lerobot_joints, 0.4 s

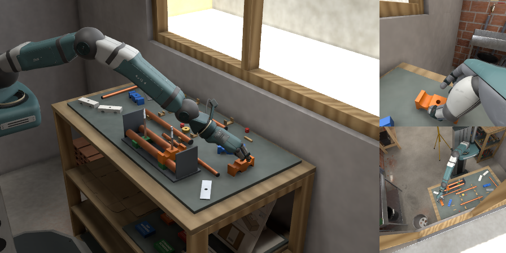R joints 48 65 65 1 50, 620 -562 69, 59 5 -81, 7 -100 0, 26, tips 15 18 124, 15 75 125, 7 43 74. Torso joints 611. Base. Camera -236 -1500 853, 50 72 -47, 82 -57 -1
{"j1.pos": 47.7, "j2.pos": 64.7, "j3.pos": 64.6, "j4.pos": 0.9, "j5.pos": 50.5, "grip.pos": 27, "thumb_x.pos": 14.6, "thumb_y.pos": 18.1, "thumb_z.pos": 124.1, "index_x.pos": 14.8, "index_y.pos": 75.5, "index_z.pos": 125.3, "middle_x.pos": 6.6, "middle_y.pos": 43.2, "middle_z.pos": 74.0, "t1.pos": 610.7, "forward.pos": 0.0, "left.pos": 0.0, "turn_left.pos": 0.0}

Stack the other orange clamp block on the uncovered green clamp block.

{"j1.pos": 47.8, "j2.pos": 67.1, "j3.pos": 63.5, "j4.pos": -0.5, "j5.pos": 50.5, "grip.pos": 27, "thumb_x.pos": 14.7, "thumb_y.pos": 18.2, "thumb_z.pos": 124.1, "index_x.pos": 14.8, "index_y.pos": 75.9, "index_z.pos": 125.3, "middle_x.pos": 6.6, "middle_y.pos": 43.2, "middle_z.pos": 74.1, "t1.pos": 610.7, "forward.pos": 0.2, "left.pos": 0.0, "turn_left.pos": 0.0}
